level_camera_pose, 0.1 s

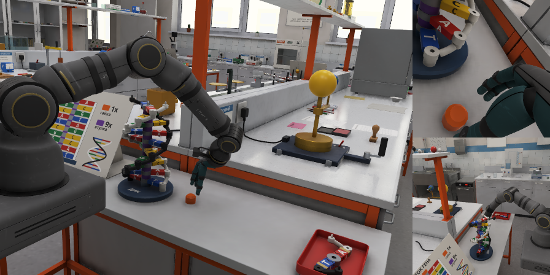R 1 436 993, -25 96 -10, -22 4 97, 57, tips 13 5 107, 17 75 105, 3 75 106. Base. Camera 487, 2 27 96, 100 -7 0
R500609498475596490478504597057t500500500i500500500m500500500 B500500500

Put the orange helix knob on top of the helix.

R499611498475596490478504597047t500501498i500495500m500495500
